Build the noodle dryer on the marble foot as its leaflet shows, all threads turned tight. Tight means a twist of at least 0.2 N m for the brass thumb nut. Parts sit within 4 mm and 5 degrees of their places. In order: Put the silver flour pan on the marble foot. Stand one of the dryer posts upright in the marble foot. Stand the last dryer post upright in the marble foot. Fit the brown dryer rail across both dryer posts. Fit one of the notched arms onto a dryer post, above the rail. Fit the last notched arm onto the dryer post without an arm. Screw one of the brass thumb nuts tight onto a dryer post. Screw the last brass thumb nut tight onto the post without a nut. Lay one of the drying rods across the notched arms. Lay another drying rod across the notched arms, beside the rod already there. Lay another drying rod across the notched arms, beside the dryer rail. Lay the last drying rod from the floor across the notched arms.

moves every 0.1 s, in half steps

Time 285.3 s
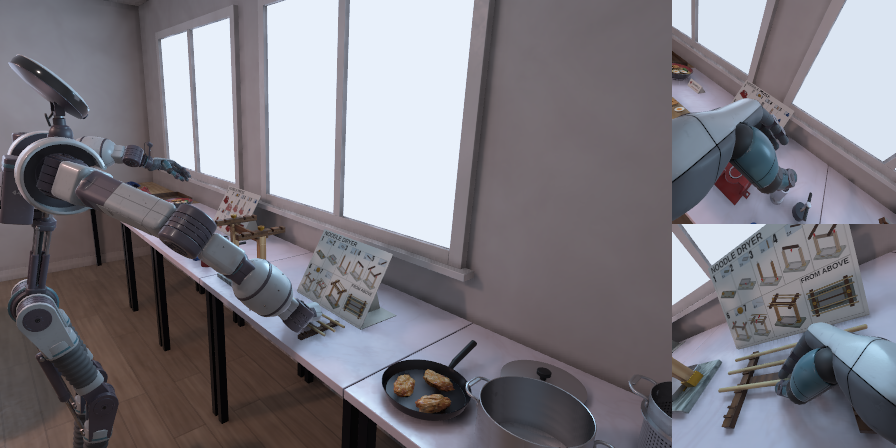C515 R466689616450556566583509555000t521545653i525571656m509554592e402581525 L310586790582557492490500400047t521476653i530409655m506409654e150548745

Rt501512496i502486495m500500497
Rt502517495i503482493m500500496
Rm500500496
R496502500m500500496
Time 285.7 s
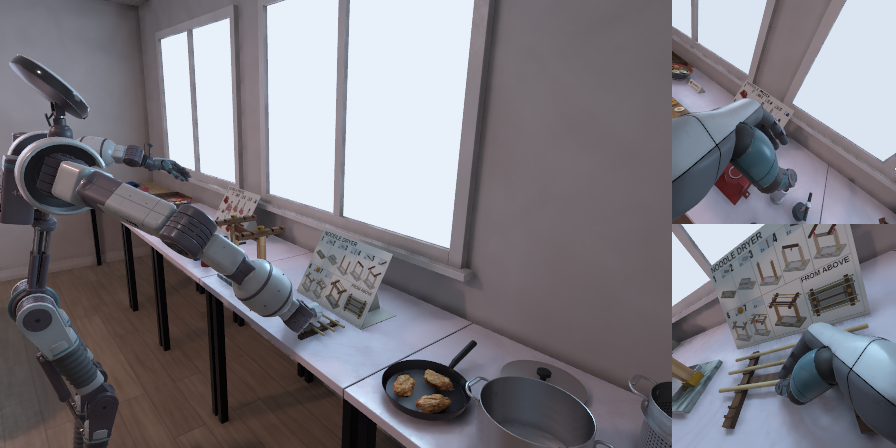C515 R466689616449556566582509556000t522546653i525568655m509554588e402581525 L310586790582557492490500400047t521476653i530409655m506409654e150548745

R496496500m500500496
R498480500m500500496
R500462500
R502440504504502502500t501510497i502491497m500500496
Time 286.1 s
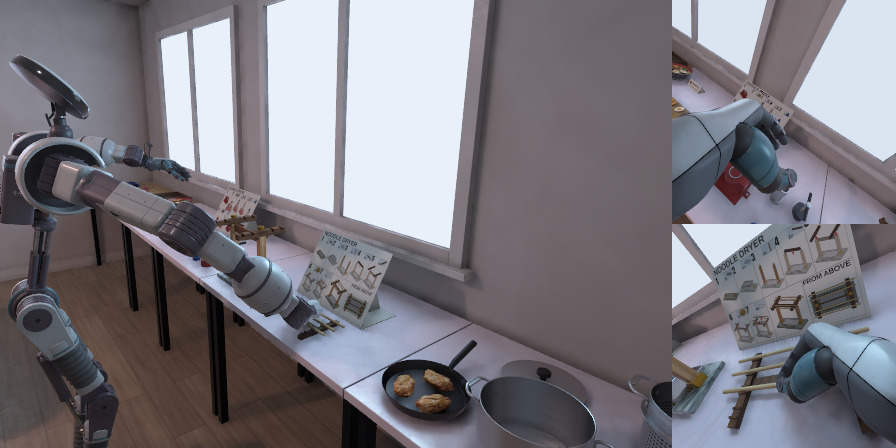C515 R466685616449556565582510556000t522551652i526563653m509554583e402578523 L310586790582557492490500400047t521476653i530409655m506409654e150548745

R505420508508502503500t502511496i502489496
R509406513512504503500t500499501i499503502m500500511e493458473
R510398521515504505500t500501501i499501501
R509396531517504504500t500502501i499500501
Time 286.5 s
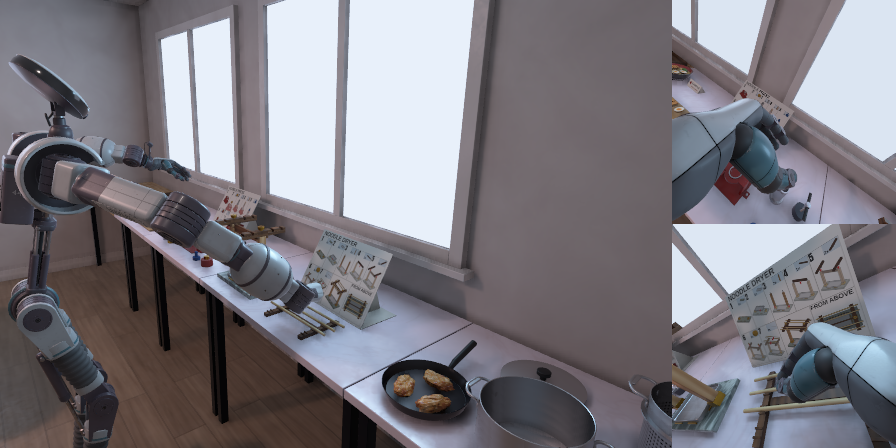C515 R468666619450549571584507554000t521549653i525566655m509553590e401570517 L310586790582557492490500401047t521476653i530409655m506409654e150548745

R506400538517504504500t501505498i501494498m500501502
R505404548515504505500t502511496i502488496m500500496
R504436536t501504499i501495499
R500478516504502502500m500500496
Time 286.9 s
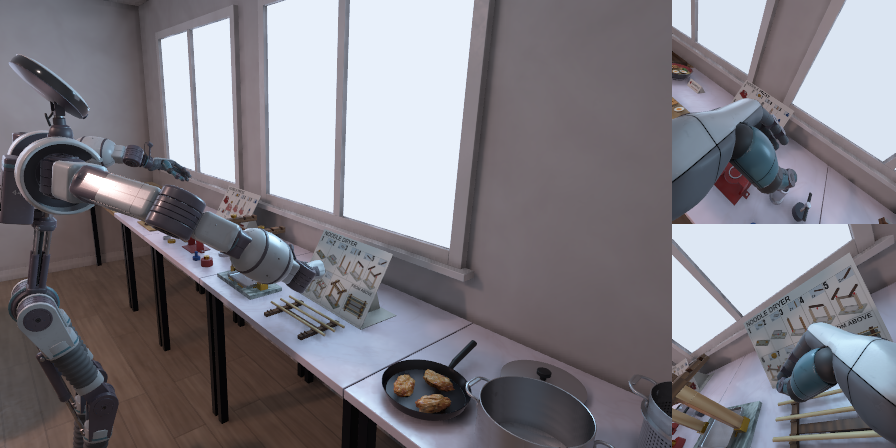C515 R469648628451542576585504553000t521549653i525564655m509554589e399565514 L310586790582557492490500400047t521476653i530409655m506409654e150548745

Rm500500496
Ri500497499
Rt501504499m500501498
hold
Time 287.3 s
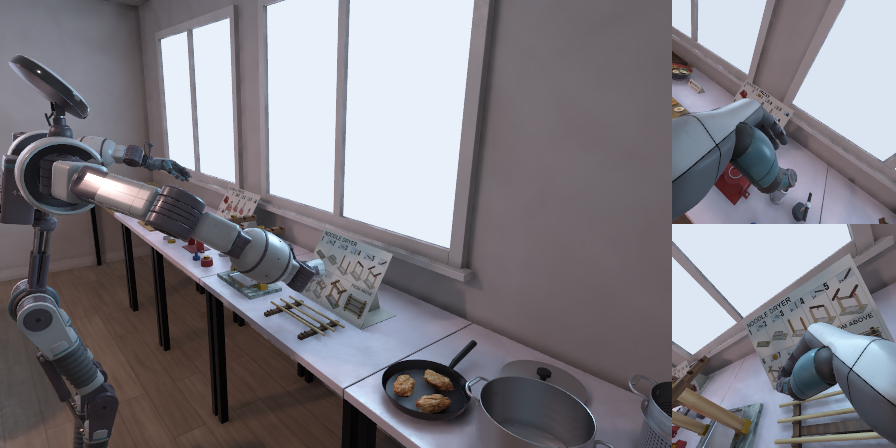C515 R469648628451541577585504552000t521549654i525565655m509554585e399565513 L310586790582557492490500400047t521476653i530409655m506409654e150548745

R500500500i501497499
Rt501503498 L500500500
R498506498498500498500t501501499i501499500m500500501
R497518492496498498500t500495499i499506500m500499504
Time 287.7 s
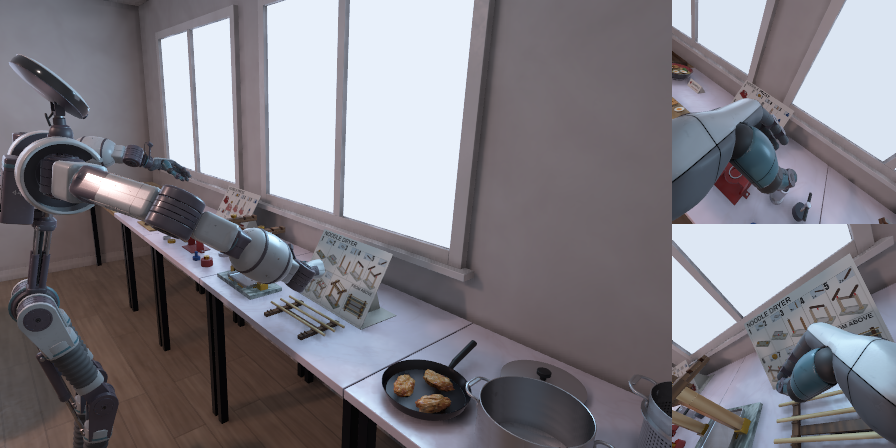C515 R469649628451542577585504552000t521548653i526566655m509555586e399565513 L310586790582557492490500400047t521476653i530409655m506409654e150548745

R496538482492496497500t500489500i498513501m500500507
R495558472489494495500t500489500i498514500
R496580462485496493500i498514500m500500504
R501594454485496493500i500504499
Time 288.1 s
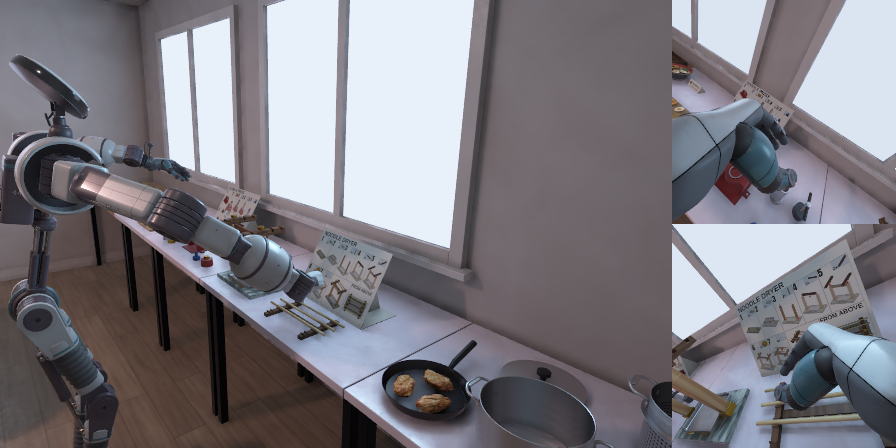C515 R468662621450550571584505554009t521538653i523580656m509554593e400568515 L310586790582557492490500400047t521476653i530409655m506409654e150548745

R503594453485498495500t501499500i500500499
R506586459488500497500t501500500
R505564469490500497500
R504544479492500497500
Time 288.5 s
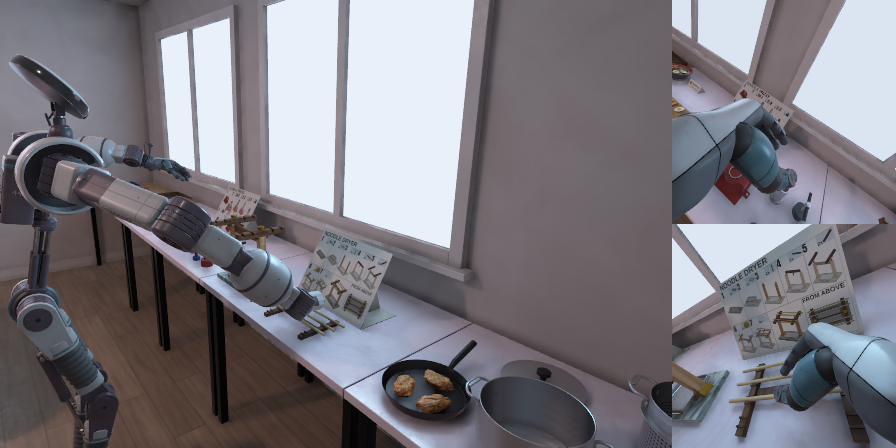C515 R469678613451556567583508555009t521537653i524579655m509554593e401574518 L310586790582557492490500400047t521476653i530409655m506409654e150548745

R503522492
hold
R500502498
Rt500501500
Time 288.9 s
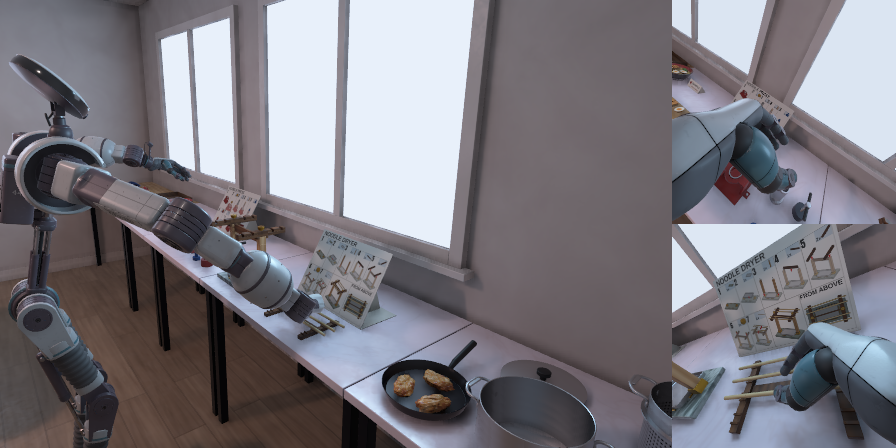C515 R469680613451557566583508555009t521537653i524579655m509554593e401575519 L310586790582557492490500400047t521476653i530409655m506409654e150548745

hold
hold
R498508504
R495518509
R491532515
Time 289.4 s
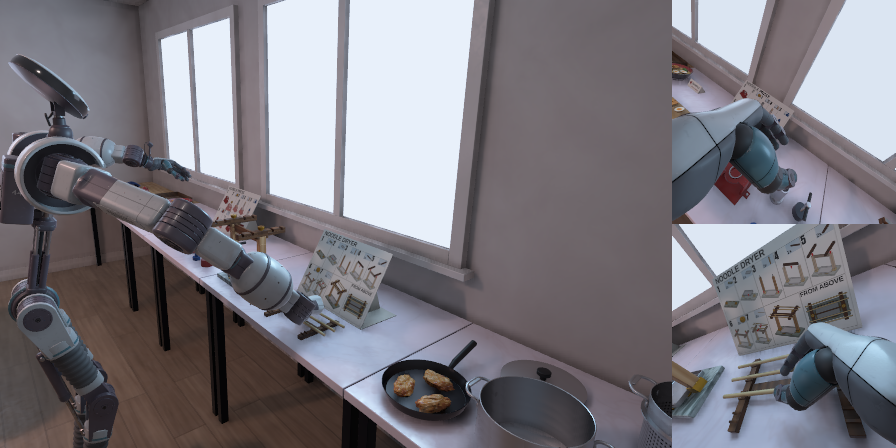C515 R468682614451557566583508555008t521538653i524579655m509554593e401576520 L310586790582557492490500400047t521476653i530409655m506409654e150548745

R490536517498500500500
R491538515e508516523
R495532513
R499524506
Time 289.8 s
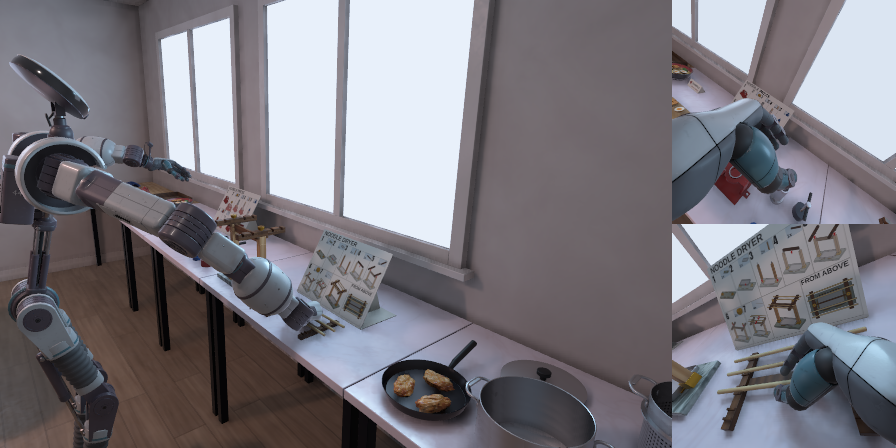C515 R467688616451558565583509555008t521538653i524579655m509554593e402580524 L310586790582557492490500400047t521476653i530409655m506409654e150548745

R500514502
hold
R500512500m500501501
hold
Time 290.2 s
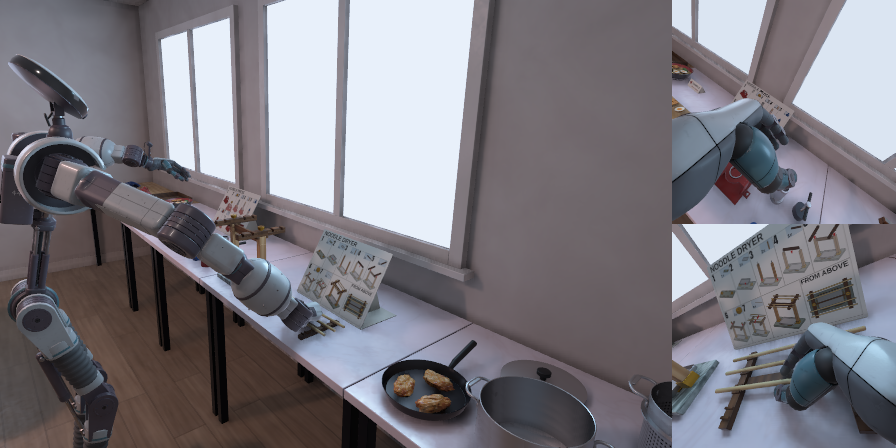C515 R467689616452559566584507554007t521538653i524579655m509553591e402581524 L309586790582557492490500400047t521476653i530409655m506409654e150548745

Rm500502502
Rm500502503
Rm500503503
hold
Rm499503504
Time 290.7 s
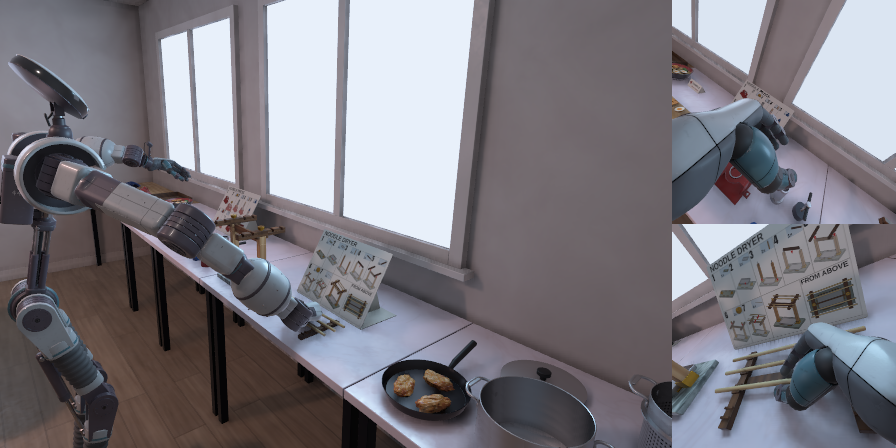C515 R467689616453559566584507554008t521538653i524579655m509554591e402580524 L309586790582557492490500400047t521476653i530409655m506409654e150548745

Ri500499500m500502503
Rt500503500i500496500m500501502
hold
Rt500503500i500495500
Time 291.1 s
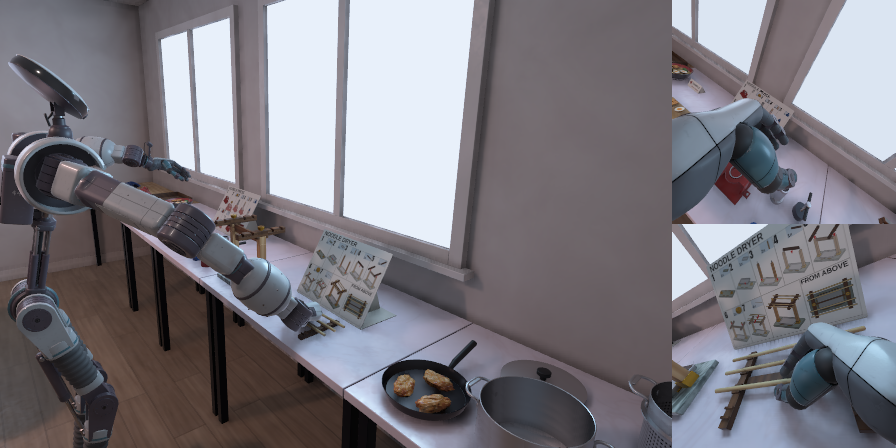C515 R467689616453559565584508554004t522540653i524576655m509554591e402580524 L309586790582557492490500400047t521476653i530409655m506409654e150548745

Rt500503500i501495500m500501502
Ri501495500
Rt500503500i501495500m500501502
Rt500503500i501495500
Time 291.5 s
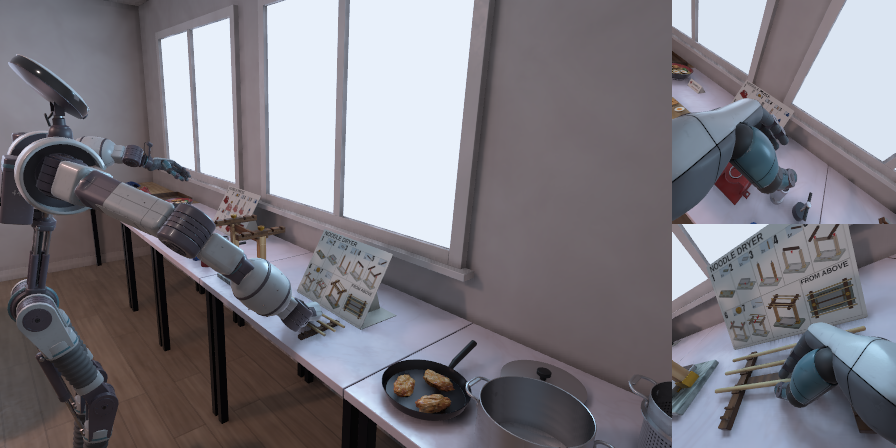C515 R467689616453559566584507554000t522543653i525571655m509554591e402580524 L309586790582557492490500400047t521476653i530409655m506409654e150548745

Rt499499500i500495500
Rt500503499i500496498m500501501
Rt501509497i502490496m500501498
Rt502517495i503485493m500500496
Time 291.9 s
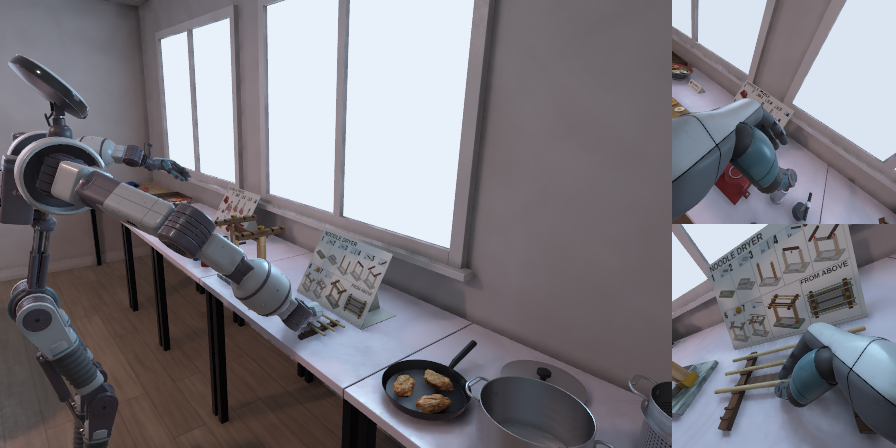C515 R467689616452559566584507554000t522543653i525568655m509553590e402580524 L309586790582557492490500400047t521476653i530409655m506409654e150548745

Rt502517495i503484494m500500496
R500502502m500500496
R500494502m500500496
R500478502m500500496
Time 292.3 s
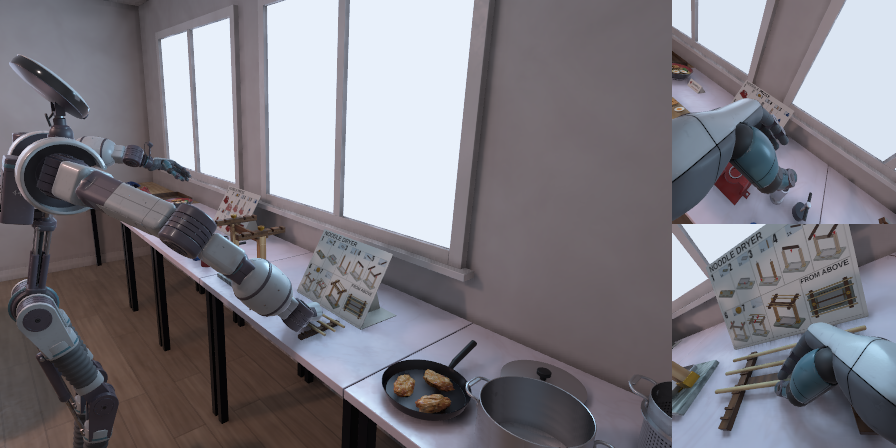C515 R467689616451558565583508554000t522545653i526567655m509554585e402580524 L310586790582557492490500400047t521476653i530409655m506409654e150548745

R500460502502500502500t501513495i501488495m500500496
R503442506506498503500t501510496i501492496m500500496
R508426515513498507500t501512496i501490496m500501497
R513414527517498510500t500496502i499506502m500501512
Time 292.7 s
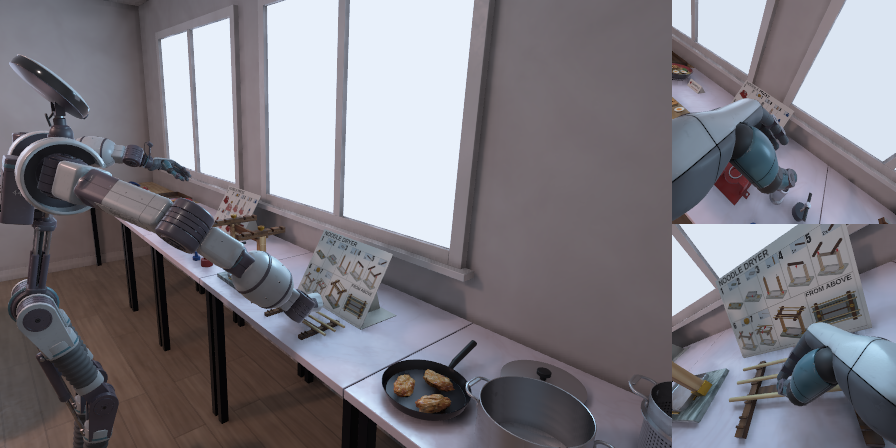C515 R468678618450554568583508555000t521548651i526562653m509554580e402575521 L310586790582557492490500400047t521476653i530409655m506409654e150548745

R514410539520498514500t500500502i499503502
R513406549522498514500
R508406557519498512500t501504501i500499501e507478511
R503406564517500510500t501503499i500498499e507474509
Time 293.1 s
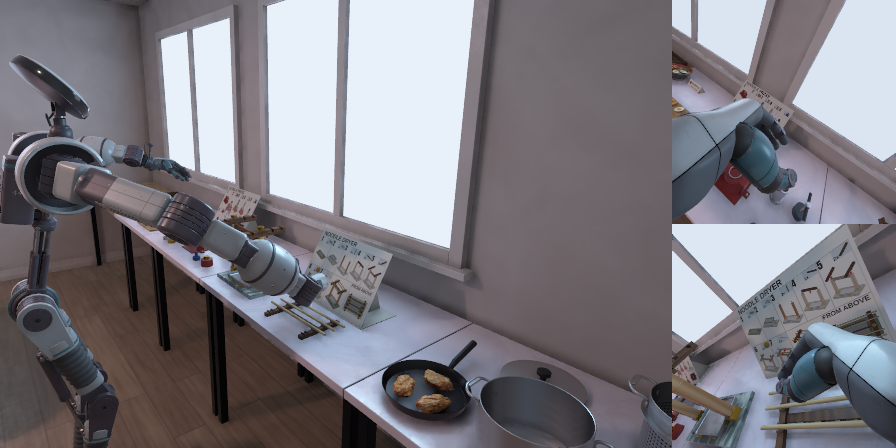C515 R470658628445540573582507557000t521548654i525566655m509555593e403572522 L310586790582557492490500401047t521476653i530409655m506409654e150548745

R497408569513500509500t502510497i502490497m500500497
R495440551509500505500t502517494i503483494m500499496
Rt502511497i502490497
R500500502t501504499i500497499m500500496
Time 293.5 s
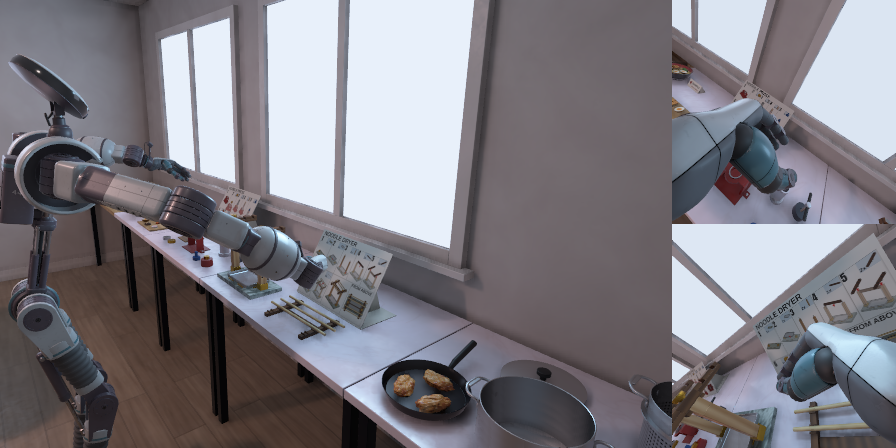C515 R470645638444533576581507558000t521550653i525564655m509554590e404568523 L310586791582557492490500400047t521476653i530409655m506409654e150548745

Rt501503499i500498499m500500496
Rm500500496
Ri501497499m500500497
Rt501503499
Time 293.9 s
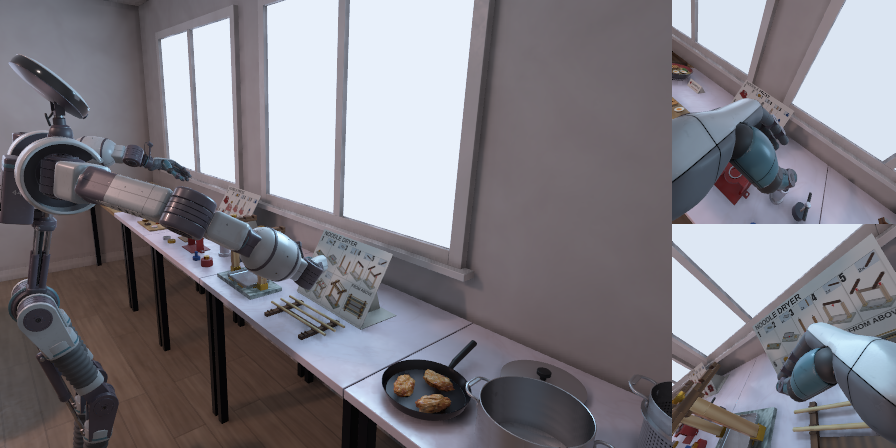C515 R470645638444533576582507557000t521549653i525565655m509554585e404568523 L310586790582557492490500400047t521476653i530409655m506409654e150548745

R500504498t501501499i501499500m500501500
R501510492496500498500t500496500i499505501m500500504
R502524480491500495500t500490500i498512500m500500507
R505540467489500493500t500489500i497516501m500500507
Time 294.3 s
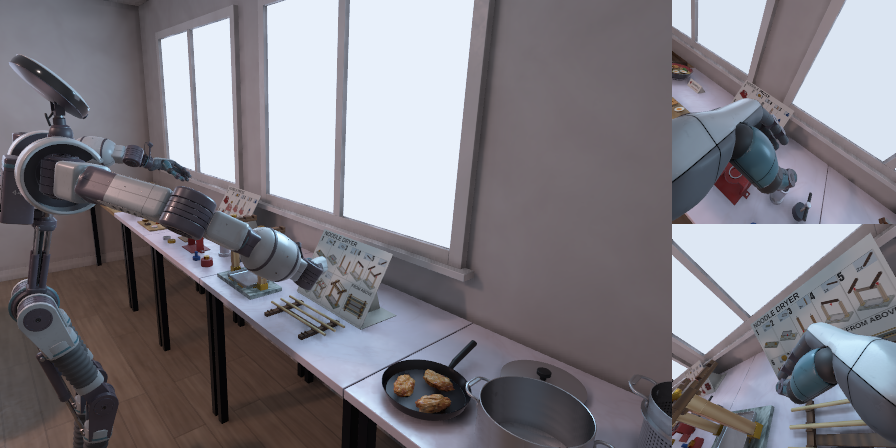C515 R470647636444536575582507557000t521546653i525569656m509554588e404568522 L310586790582557492490500400047t521476653i530409655m506409654e150548745

R505560453487502493500i499510499
R504574443487502493500m500500502 L500500500
R503582435487502491500
R499586434485500489500
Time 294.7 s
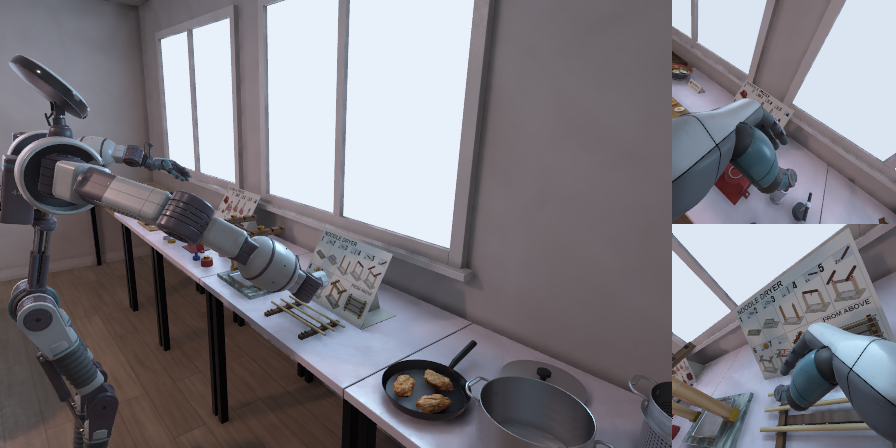C515 R471660627447544572582508556009t521538653i524579655m509554593e402571521 L310586790582557492490500400047t521476653i530409655m506409654e150548745

R498580440485500489500
R495570450485500491500t500501500
R494554464487502493500
R494536479489502495500
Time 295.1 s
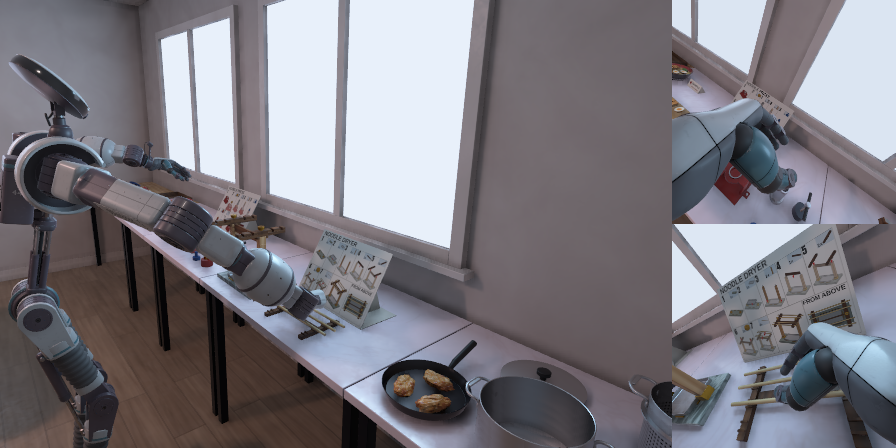C515 R470677614450555567583508555009t521538653i524579655m509554593e401575520 L310586790582557492490500400047t521476653i530409655m506409654e150548745

R495522488
R498508496498500498500
hold
hold
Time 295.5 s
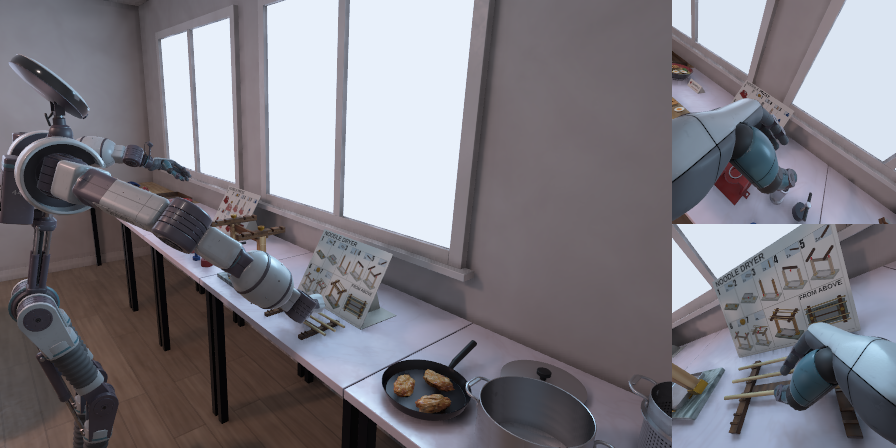C515 R469679613451557566584508554008t521538653i524579655m509554593e401575519 L310586790582557492490500400047t521476653i530409655m506409654e150548745

R500502500
hold
R500500500
hold
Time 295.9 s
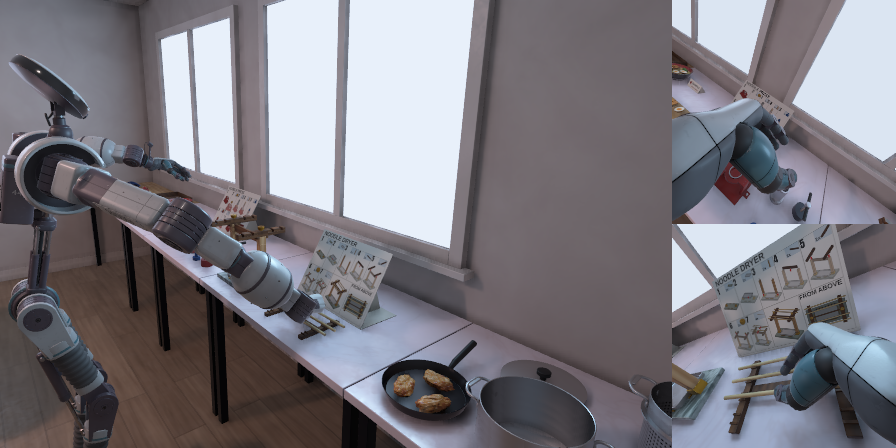C515 R469680613451557566584508554008t521538653i524579655m509554593e401575519 L310586790582557492490500400047t521476653i530409655m506409654e150548745

hold
R498510504
R495518509498498500500
R491530515e508512521
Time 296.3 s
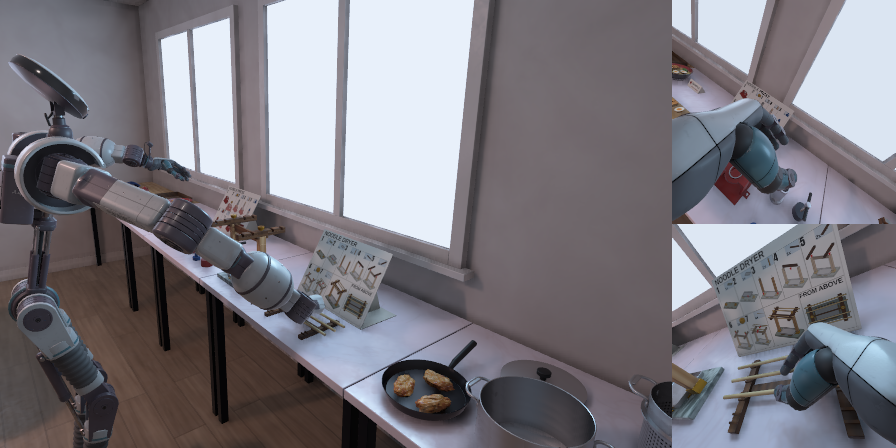C515 R469681614451557566583508555008t521538653i524579655m509554593e401576520 L310586790582557492490500400047t521476653i530409655m506409654e150548745

R490536519e508516523
R490540519
R495534511
R500522504
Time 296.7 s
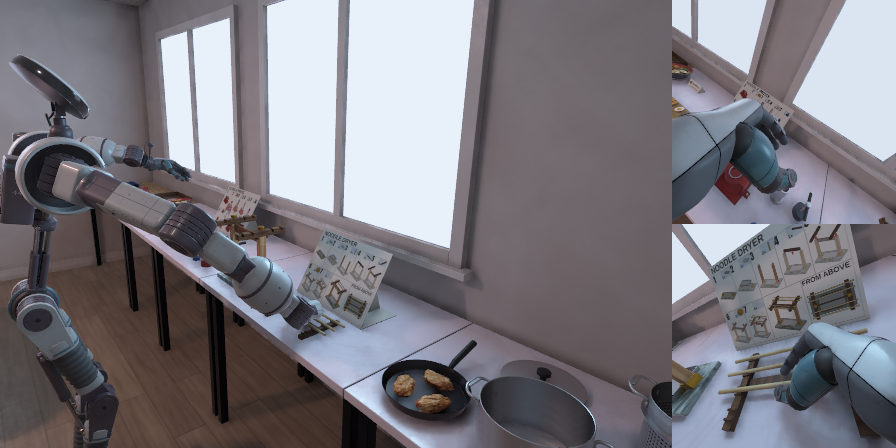C515 R467688617451558565583509555008t521538653i524579655m509554593e402580524 L310586790582557492490500400047t521476653i530409655m506409654e150548745

R500516502
Rm500501501
hold
Rm500502502
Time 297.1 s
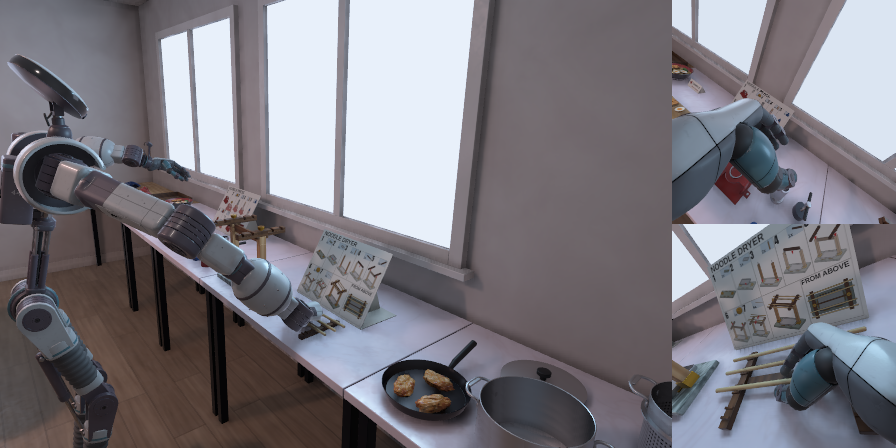C515 R467689617452558565583507555008t521538653i524579655m508553591e402581525 L309586790582557492490500401047t521476653i530409655m506409654e150548745

hold
R500508502m500502503
hold
Rm500502504
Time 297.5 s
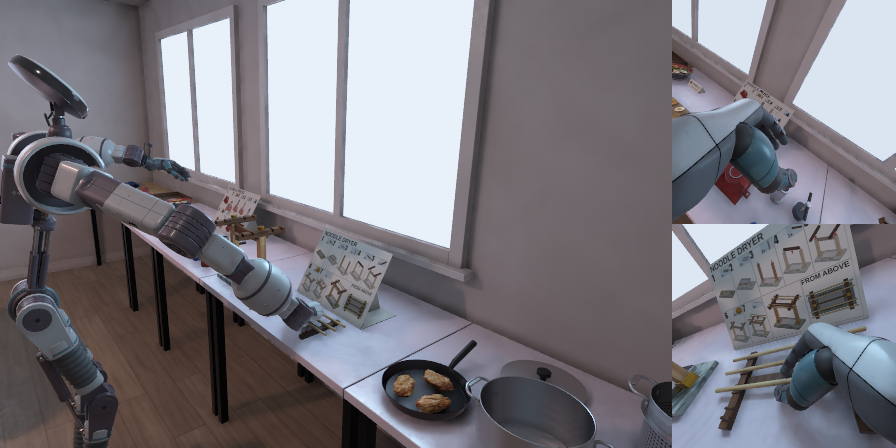C515 R467689617452559565584507554008t521538653i524579655m508554591e402581525 L309586790582557492490500400047t521476653i530409655m506409654e150548745

hold
hold
R500508504m500503504
R501506506503498506500
R503506508503496506500m500503505
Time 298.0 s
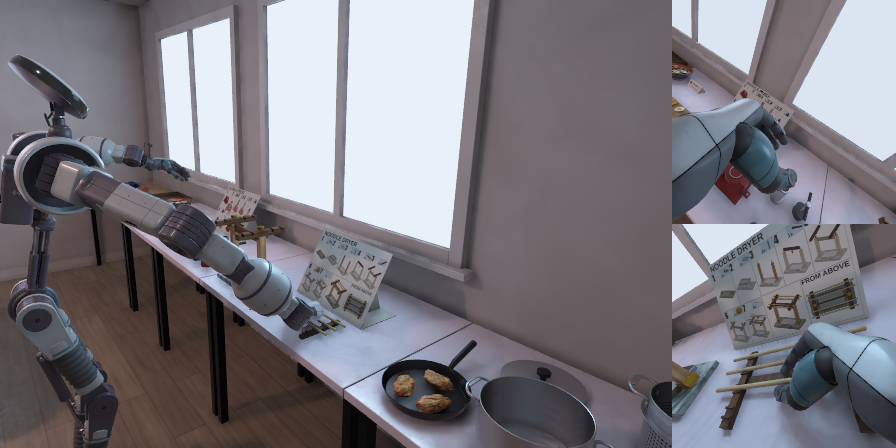C515 R467689617452558565583508555008t521538653i524579655m508554592e402581525 L309586790582557492490500400047t521476653i530409655m506409654e150548745

R503506508503496506500
hold
R500506504
hold
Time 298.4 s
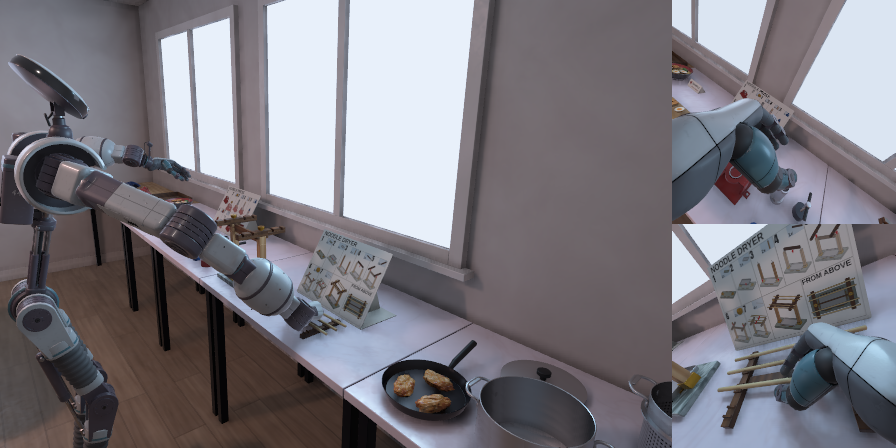C515 R468689617451558565583508555008t521538653i524579655m509555593e403581526 L309586790582557492490500400047t521476653i530409655m506409654e150548745

hold
hold
Rm500502503
hold
hold
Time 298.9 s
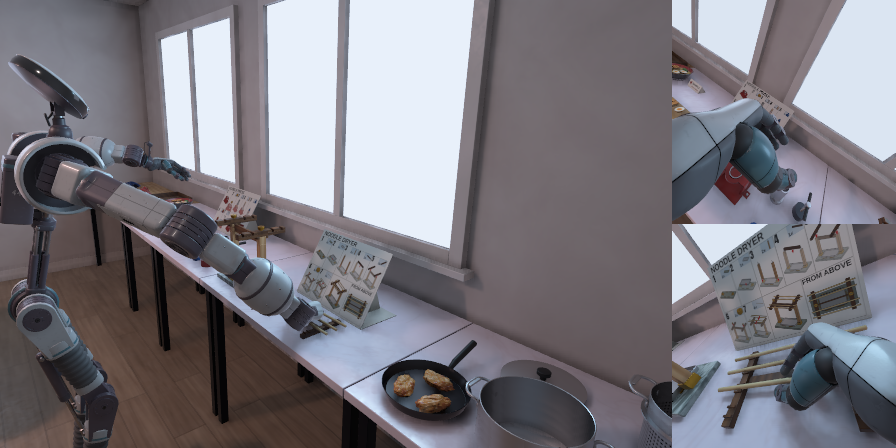C515 R468689617451557565583508556008t521538653i524579655m509555594e403581526 L309586790582557492490500400047t521476653i530409655m506409654e150548745

Rt500501500i499499500m500500501
Rt501504500i500497500m500500499
hold
Ri500497500
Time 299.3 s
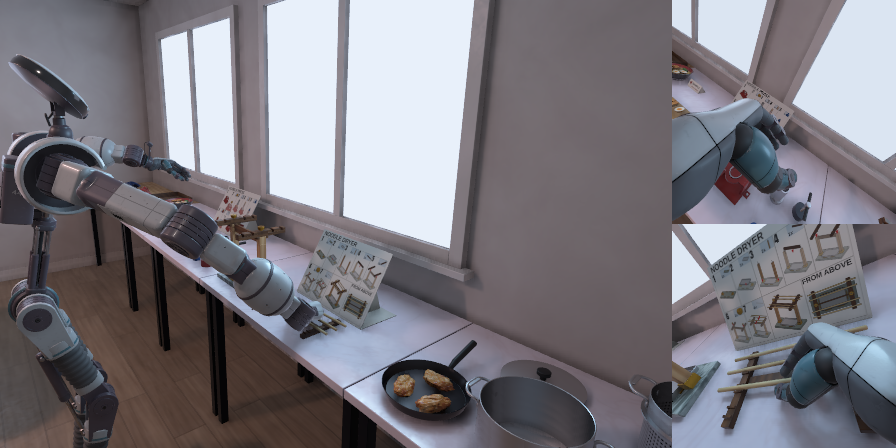C515 R468689618450557565583508556003t522542653i524577655m509554592e403582526 L310586790582557492490500400047t521476653i530409655m506409654e150548745

Rt500503500i500497500
Ri500497500
Rt500503500i501497500
Rt500503500i501497500
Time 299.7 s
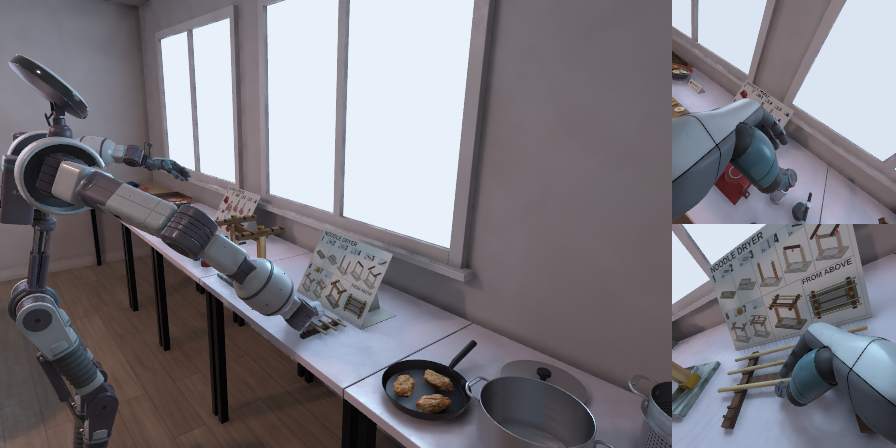C515 R468689618450557565583508556000t522544653i524573655m509554591e403582526 L310586790582557492490500400047t521476653i530409655m506409654e150548745

Ri501497500
Rt500501500i500496500
Rt500498500i500496500
Rt500501500i500499500
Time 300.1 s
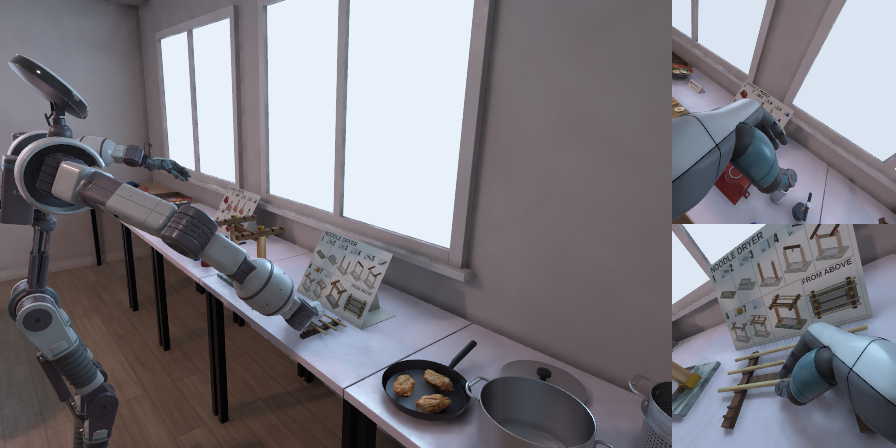C515 R468689618450557565583508556000t522545653i524571655m509554591e403582526 L310586790582557492490500400047t521476653i530409655m506409654e150548745

Rt500508497i501493497m500500499
Rt501515496i502487495m500500496
R498504502t502517494i503484493
R498498500m500500496
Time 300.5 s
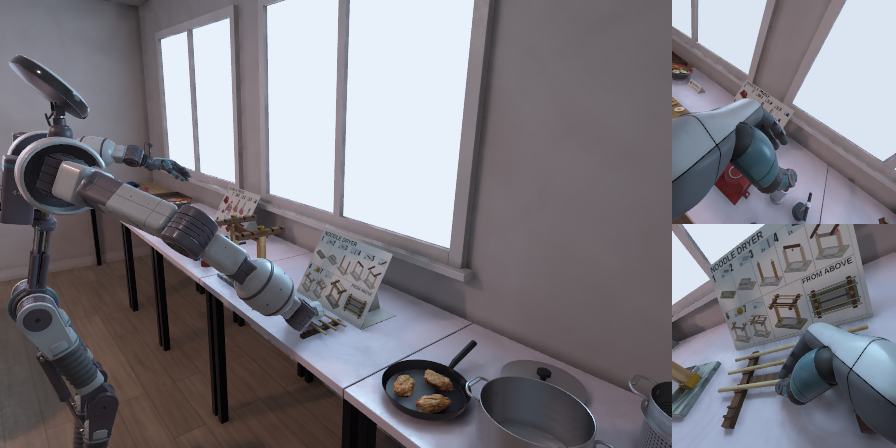C515 R468689618450557565582509556000t522547653i525568654m509554588e403582527 L310586790582557492490500400047t521476653i530409655m506409654e150548745

R498488500i502485495m500500496
R498474500i502487495m500500496
R498460500502500504500m500500496
R498438502509498507500m500500496
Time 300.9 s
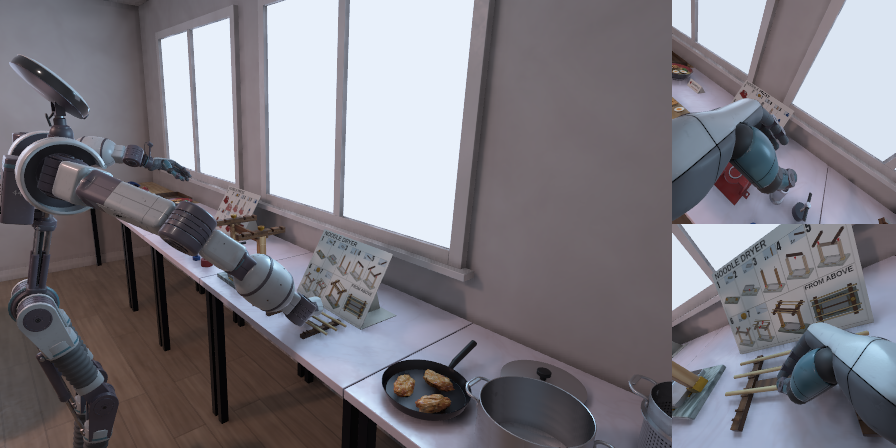C515 R467684618449556566582509556000t522551651i526564653m509554584e403579524 L310586790582557492490500400047t521476653i530409655m506409654e150548745

R494426505515496511500t499493502i498507502m500500503
R493420507522496516500t499497502i498503502m500500511
R489416511526496521500t500499502
R486414520529496523500i500498501e500488496
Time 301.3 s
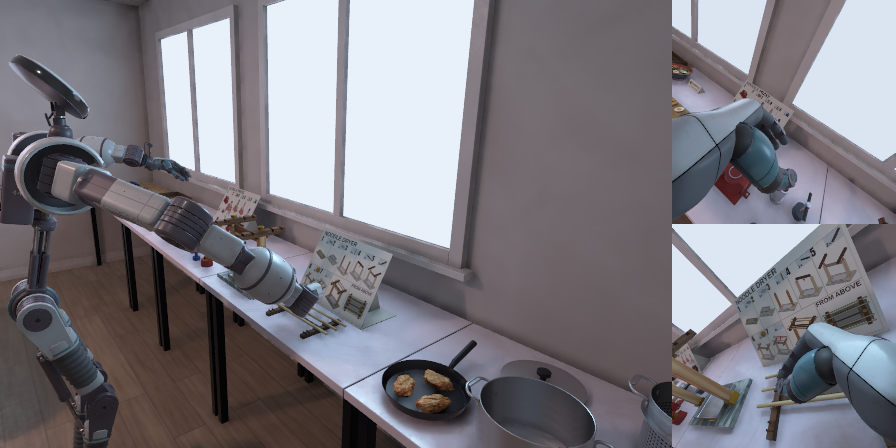C515 R465665620442538572580510559000t521548653i525568655m509554592e401575520 L310586790582557492490500400047t521476653i530409655m506409654e150548745

R481412528528496521500t500504500i500496500
R476412541526496519500t501505498i501494498m500500499
R479440532518496514500t501513496i502487495m500500496
R489474515509498507500t501513495i502487495
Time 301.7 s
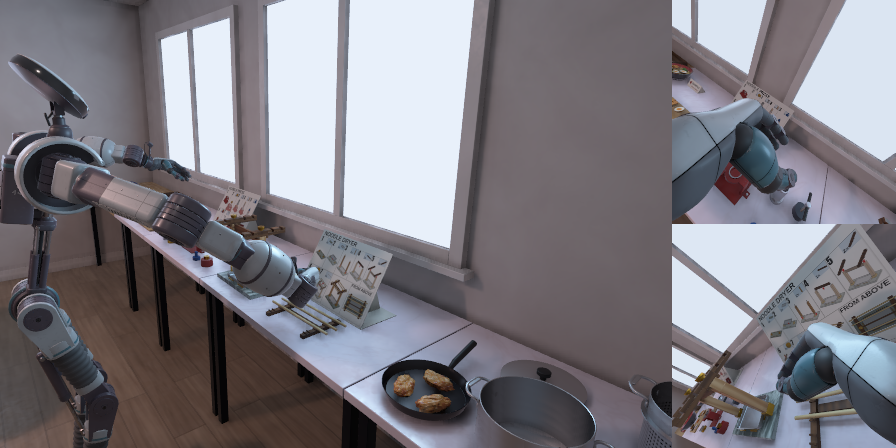C515 R461650627437521575577510563000t521551653i525565655m509554591e401572519 L310586790582557492490500400047t521476653i530409655m506409654e150548745

R498496502t501506499i501495499m500500496
Rt500502499i500498499m500500496
Ri501498499m500500496
R502504496t500500499i500499499m500500498
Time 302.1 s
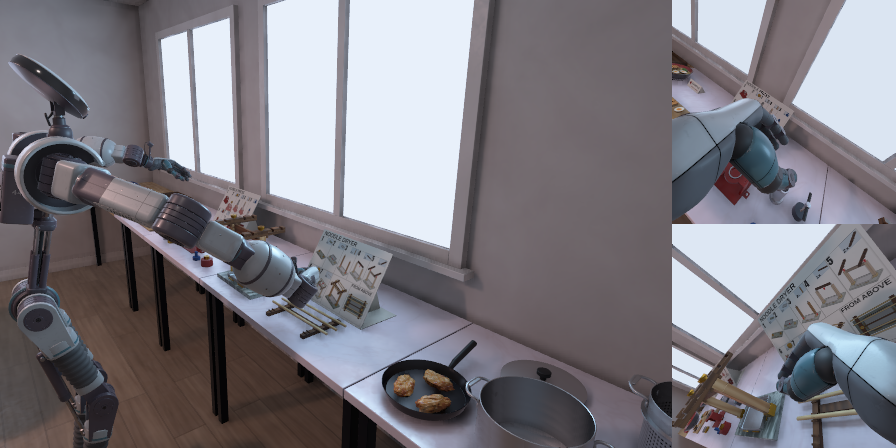C515 R461650627437520575577510563000t521550653i525567655m509554586e401572519 L310586790582557492490500400047t521476653i530409655m506409654e150548745

R503510492498500498500t501494500i500505500m500500502
R509520487493500495500t500488501i498512501m500500506
R512532481489502491500t500487501i498514501m500500507
R516540476485502488500i499510500
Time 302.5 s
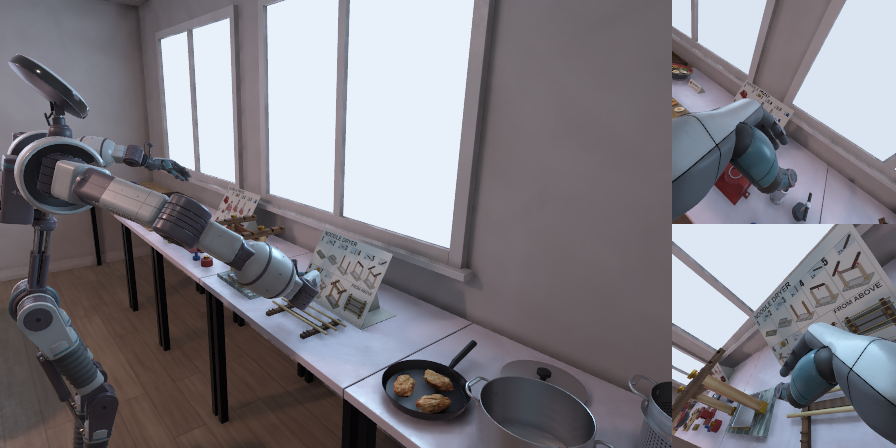C515 R463654624438526574578509562007t521538653i523578655m509554592e401573519 L310586790582557492490500400047t521476653i530409655m506409654e150548745

R517546474478502482500
R518548476474504479500i500501500
R516548478471504475500
R512546483471504475500
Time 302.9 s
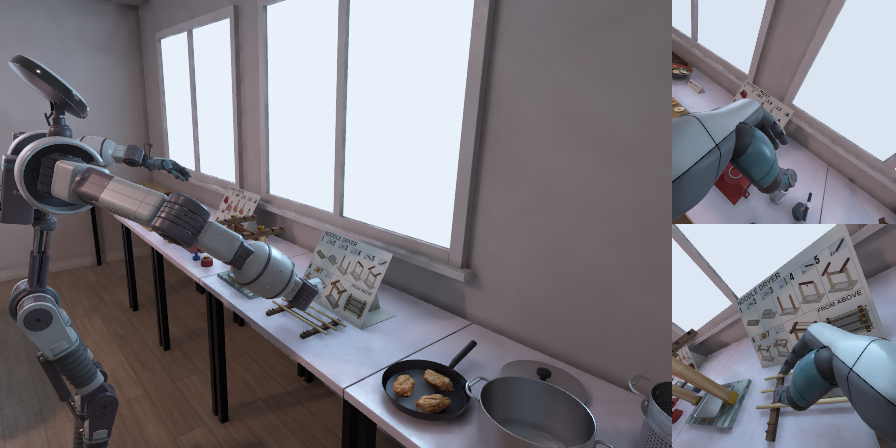C515 R467665619445548569581508559011t521536653i523581655m509554593e401571518 L310586790582557492490500400047t521476653i530409655m506409654e150548745

R513540487471504475500
R511540487469504475500
R509536491469504475500
R506528495471502477500
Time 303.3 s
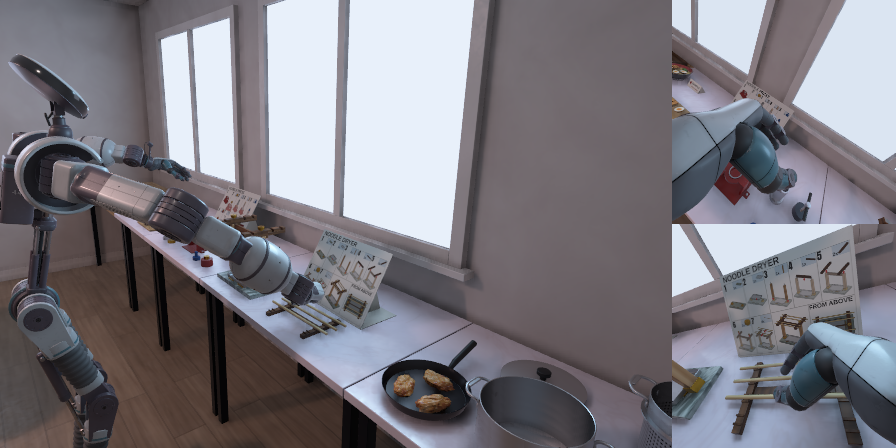C515 R469673616456567559583506555011t521536653i523581655m509554593e400568516 L310586790582557492490500400047t521476653i530409655m506409654e150548745

R502522498476502478500
R502516500480502484500
R500510500487502489500
R500504502491500495500
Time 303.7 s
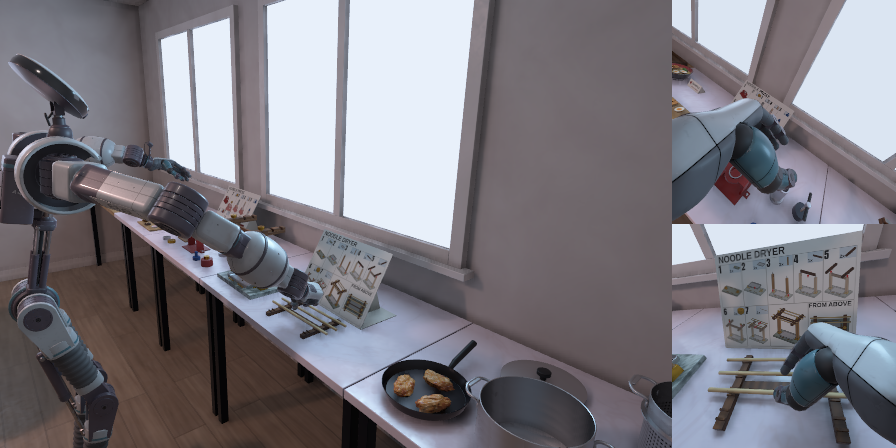C515 R470677615465579550584503554011t521536653i523581655m509554593e400564515 L310586790582557492490500400047t521476653i530409655m506409654e150548745

R500504500496500496500
hold
hold
hold
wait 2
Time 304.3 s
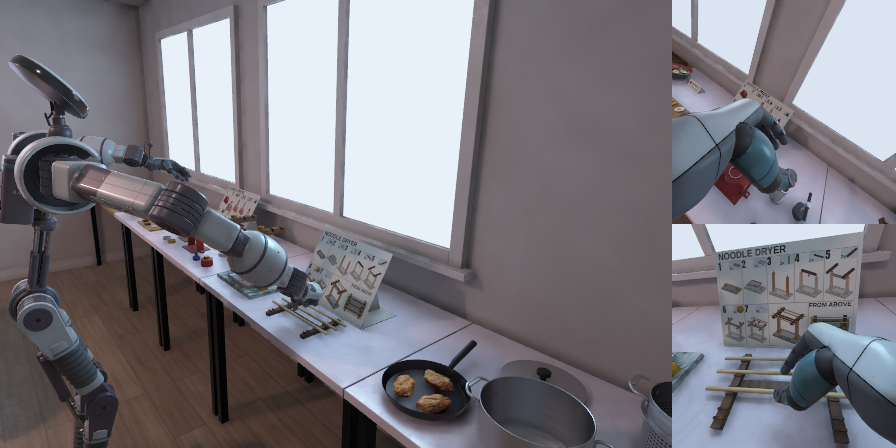C515 R470677615466581548584503554011t521536653i523581655m509554593e401564516 L310586790582557492490500400047t521476653i530409655m506409654e150548745

R496510504
R495520509
R491534513
R493540515500498500500
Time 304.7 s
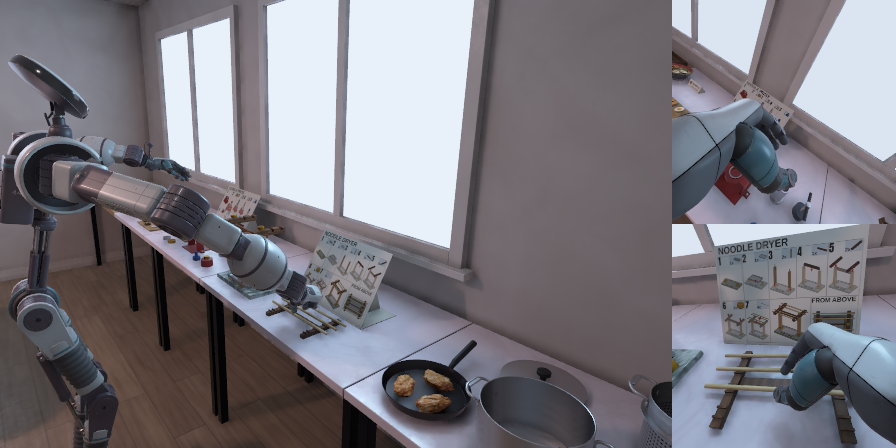C515 R469682617466581548584503554011t521536653i523581655m509554593e401566517 L310586790582557492490500400047t521476653i530409655m506409654e150548745

R493542511
R497536506
R498524504
R500516502
